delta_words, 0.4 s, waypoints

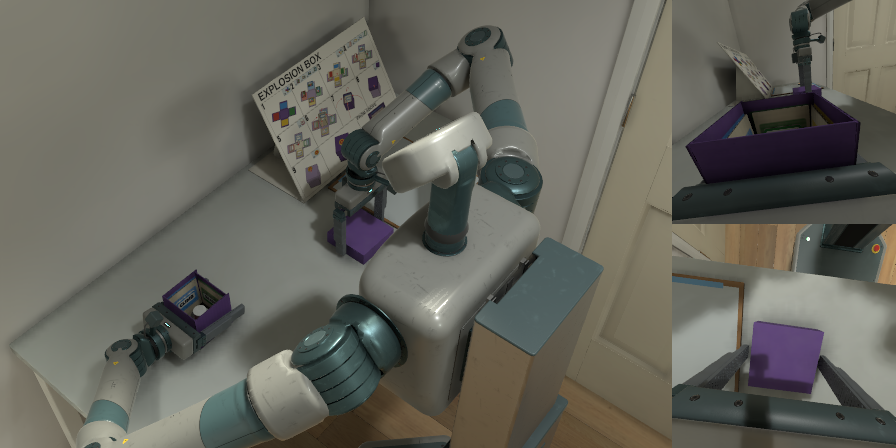R 53 1407 1292, 0 100 0, -66 0 -75, 128. L -255 1404 1097, 64 17 75, 76 0 -65, 101. Base. Camera 1431, 0 73 68, 100 0 0

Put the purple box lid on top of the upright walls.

R right 1 down 3 near 1 tipaway 0 close 23 L right 0 tipaway 0 close 6 B500500500
